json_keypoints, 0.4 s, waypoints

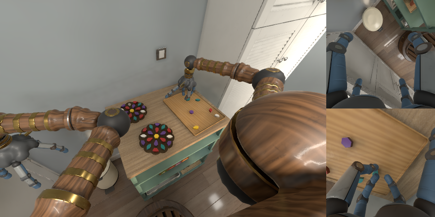R 659 -595 64, 0 1 -100, 94 -35 0, 32, tips 0 -22 179, 149 0 155, 0 30 179, -19 0 173. L 604 328 120, 0 0 -100, 0 -100 0, 195, tips 0 110 179, 110 0 179, 0 -110 179, -110 0 179. Base. Head -32 46. Camera 105 -47 717, 59 -37 -72, -53 -85 0
{"right": {"points": [659.6, -596.0, 183.5, 635.2, -586.0, 63.6, 683.7, -604.3, 63.4], "thumb": [0.0, -21.8, 178.6], "index": [148.7, 0.0, 154.8], "middle": [0.2, 29.7, 178.7], "ring": [-18.9, 0.0, 173.3]}, "left": {"points": [604.1, 327.7, 240.2, 603.9, 220.3, 120.0, 603.9, 435.7, 120.4], "thumb": [0.0, 109.7, 178.9], "index": [109.8, 0.0, 178.8], "middle": [0.0, -109.8, 178.8], "ring": [-109.8, 0.0, 178.8]}, "base": [0.0, 0.0, 0.000], "head": [-0.557, 0.802]}

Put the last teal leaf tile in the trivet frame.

{"right": {"points": [621.9, -677.7, 178.4, 599.3, -663.5, 58.6, 643.1, -690.9, 58.2], "index": [148.2, 0.0, 155.2], "middle": [0.2, 29.8, 178.7], "ring": [-0.8, 0.0, 161.1]}, "left": {"points": [604.0, 327.6, 239.8, 603.7, 220.2, 119.6, 603.7, 435.6, 120.0]}, "base": [-0.1, 0.0, 0.000]}
